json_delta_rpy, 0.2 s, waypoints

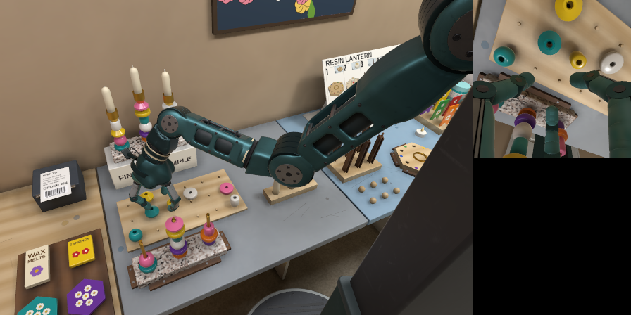R 232 459 104, 0 -2 -100, 36 -93 2, 51, tips 0 -34 153, 29 17 152, -29 17 152. Base. Camera -283 315 730, 73 -7 -68, -7 -100 3

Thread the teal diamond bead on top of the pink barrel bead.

{"arm": {"position": {"x": 19.3, "y": 28.3, "z": -30.1}, "rotation": {"roll": 0.5, "pitch": -0.5, "yaw": -6.0}, "grip": 0.34, "index": {"index_x": 0.0, "index_y": 0.2, "index_z": -0.1}, "middle": {"middle_x": -0.2, "middle_y": -0.2, "middle_z": -0.1}}}
